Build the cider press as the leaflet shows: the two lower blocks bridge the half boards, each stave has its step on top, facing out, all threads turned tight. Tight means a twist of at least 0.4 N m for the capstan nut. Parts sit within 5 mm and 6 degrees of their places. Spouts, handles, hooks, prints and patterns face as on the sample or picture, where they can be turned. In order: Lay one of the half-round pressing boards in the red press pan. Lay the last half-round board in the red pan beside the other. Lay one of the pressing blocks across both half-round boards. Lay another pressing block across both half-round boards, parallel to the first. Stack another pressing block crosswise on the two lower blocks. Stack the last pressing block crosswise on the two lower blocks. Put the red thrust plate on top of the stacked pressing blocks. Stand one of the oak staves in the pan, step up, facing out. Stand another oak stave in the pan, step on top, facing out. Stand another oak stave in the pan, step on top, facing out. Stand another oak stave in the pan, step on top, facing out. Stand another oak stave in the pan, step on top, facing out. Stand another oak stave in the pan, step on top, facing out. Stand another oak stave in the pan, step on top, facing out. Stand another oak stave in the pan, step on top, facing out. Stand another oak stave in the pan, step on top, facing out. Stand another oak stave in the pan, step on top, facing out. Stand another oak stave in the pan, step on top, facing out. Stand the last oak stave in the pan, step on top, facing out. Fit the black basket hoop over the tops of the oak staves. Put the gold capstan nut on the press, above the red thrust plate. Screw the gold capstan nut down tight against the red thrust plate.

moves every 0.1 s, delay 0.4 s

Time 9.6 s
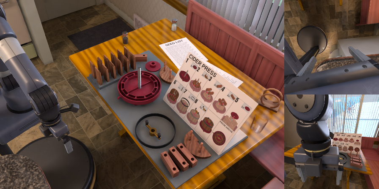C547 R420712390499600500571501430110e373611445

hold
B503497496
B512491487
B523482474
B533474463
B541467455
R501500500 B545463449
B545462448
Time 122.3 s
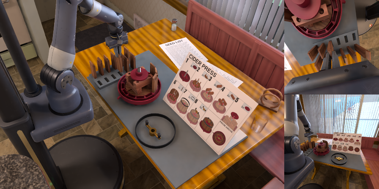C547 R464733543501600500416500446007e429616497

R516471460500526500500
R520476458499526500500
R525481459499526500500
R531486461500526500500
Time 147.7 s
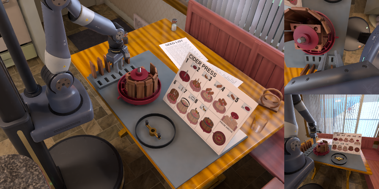C547 R464730508500600499441499420022e421608474

R458507533501513500500
R458509533501511500500
R463513529501506501500
R471516524
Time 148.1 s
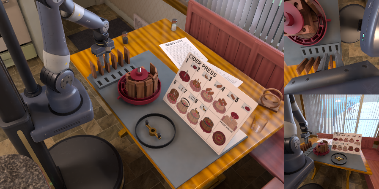C547 R446730523500600498426499433022e416608477

R483515514
R492513506
hold
R500502500500501500500
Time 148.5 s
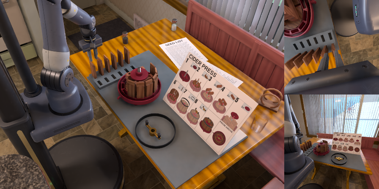C547 R429735536500600499418500443022e413610486

hold
R500500499
hold
hold
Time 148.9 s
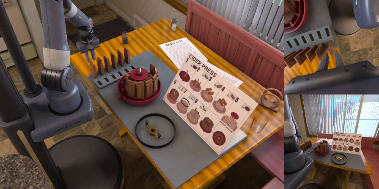C547 R426739539500600499418500443022e414612493

hold
R501500499
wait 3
R500505499
R500511499500499500500
R500514499
R500514499
R500511499
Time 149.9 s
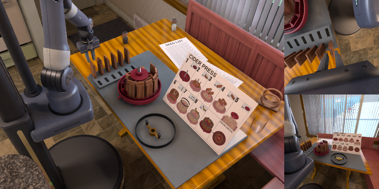C547 R426740539500600499418500443022e414612494

R500506499
hold
hold
R501500500
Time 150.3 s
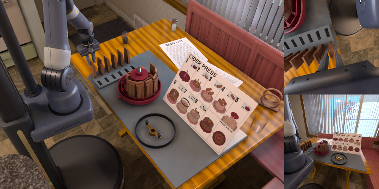C547 R426745539500600499418499443022e415614498

hold
R500500499500500500478
R500499499
hold
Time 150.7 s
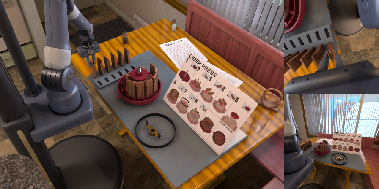C547 R426747539500600499418499443022e415615500

hold
hold
hold
R500493499
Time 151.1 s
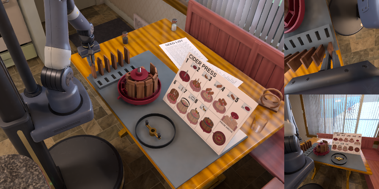C547 R426747539500600499418499443007e415615500

R501486499501500501500
R501480499501499501500
R502478498500496500500
R506480494500489500500
R511484491500481500500
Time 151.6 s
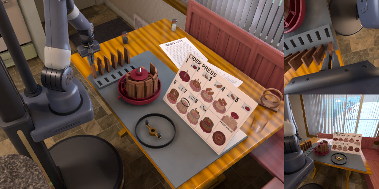C547 R426745539500600499418499443007e415614499

R515487488500473500500
R517489486500466500500
R517492485500464500500
R518493485500463500500
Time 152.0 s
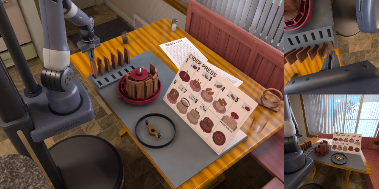C547 R428737538499600500425499433007e414611490

R519494485500463500500
R519494485500463499500
R519495485500462499500
R519496484500462500500
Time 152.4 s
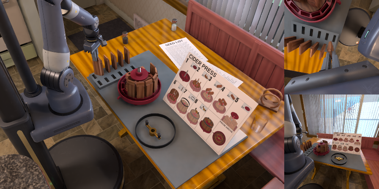C547 R435733532499600500467499406007e414609483

R519496484500462500500
R519497485500463500500
R519497485500463500500
R520498484500462499500
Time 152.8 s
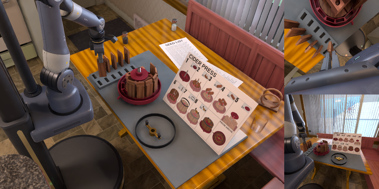C547 R443730525499600499523500403007e415608479

R520498484500462499500
R519498485499463500500
R519499485499463500500
R519499485500462500500
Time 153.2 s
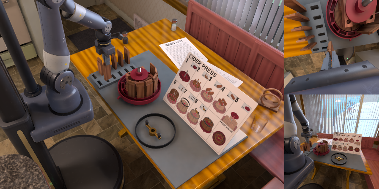C547 R452729519499600499571501429007e416608476

R519499485500463499500
R520500485500463499500
R519501485500464500500
R518502485500466500500
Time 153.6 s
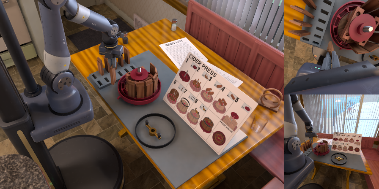C547 R460729512499600499598501478007e418608475

R517504486500472500500
R515505488500480500500
R511507491500489500500
R506508495500496499500
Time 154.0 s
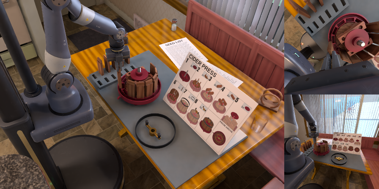C547 R468729506499600499595501533007e421608474

R503505498
hold
hold
hold
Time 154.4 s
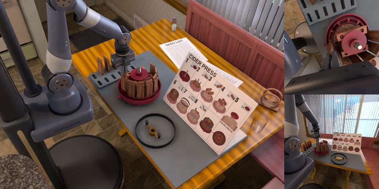C547 R474732502499600499583501555007e426609475

R499501500
R499503500500499500500
R499504500
R499505500
R500505499
R500505499
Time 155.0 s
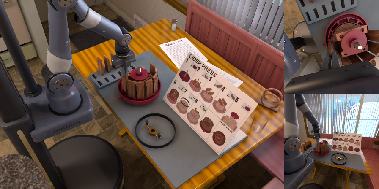C547 R474733501500600499583501555007e427610475

R500505500
R500506500
R500506500
R500505499
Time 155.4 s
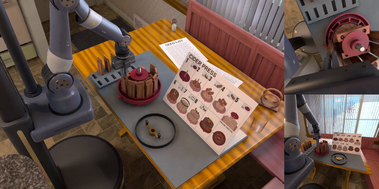C547 R474735502500600499583501556007e429610476

R500505499
R500505499
R500504500
hold
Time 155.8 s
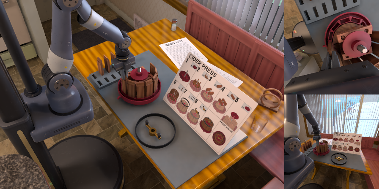C547 R474738502500600499583501556007e431611478

hold
hold
R500500499500500500515
hold
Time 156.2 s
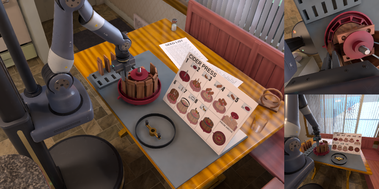C547 R474740502500600499583501556007e433612479

hold
hold
hold
hold
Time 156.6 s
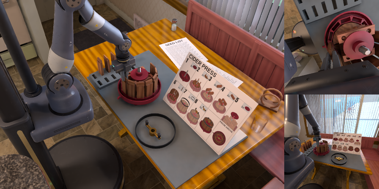C547 R474740502500600499583501556018e433612479

R500493500501500500500
R499487501
R494482508
R488481517
R480485528
R473491537
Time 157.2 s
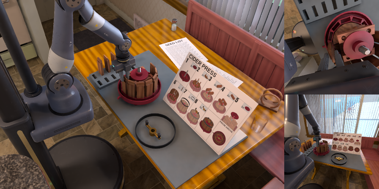C547 R474738502500600500583500556022e430611477

R469496541
R467500540501499501500
R467503539501498501500
R466504539500498501500
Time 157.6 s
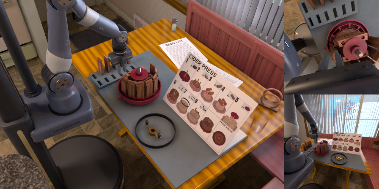C547 R469732509500600499583500556022e425609477

R465507539500498500500
R465509537501497500500
R469511531
R474512524501499501500
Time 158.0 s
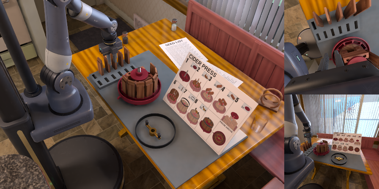C547 R456731526500600499582500557022e421610483

R484512515
R492511506
R497506501
hold
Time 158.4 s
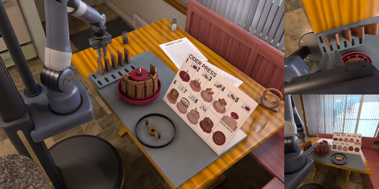C547 R440736543500600499580500560022e418613495

hold
R501500499
R501501499
R500505499500499500500
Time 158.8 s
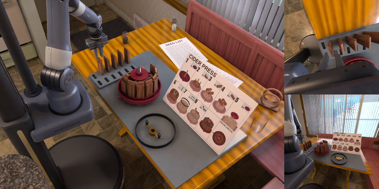C547 R437739546500600499580500560022e419614498

R500510499
R500514499
R500514499
R500511499
R500506499
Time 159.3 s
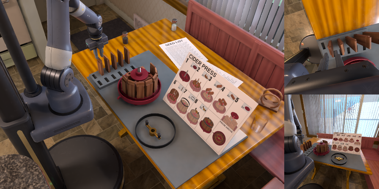C547 R437741546500600500579500561022e419615500

R500502499
hold
R500500499
hold
